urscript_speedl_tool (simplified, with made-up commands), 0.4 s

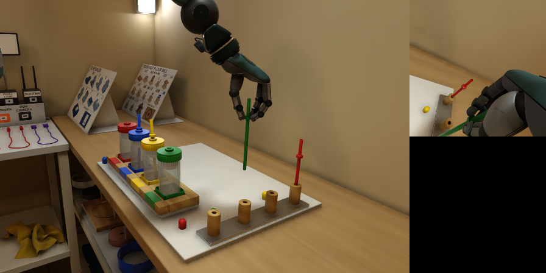R 102 161 696, 1 100 0, 100 -1 9, 8, tips 15 32 124, 22 55 125, 4 56 125. Base. Camera 418, 1 30 96, 100 -2 0

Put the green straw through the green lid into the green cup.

speedl(in_tool([0.044, -0.206, -0.091, 0.01, 0.00, -0.08]), a=5)
rq_move(255)
set_thumb([0.000, 0.003, -0.003])
set_index([-0.002, -0.003, -0.002])
set_middle([0.000, 0.000, 0.000])
set_base([0.000, 0.000, 0.000])
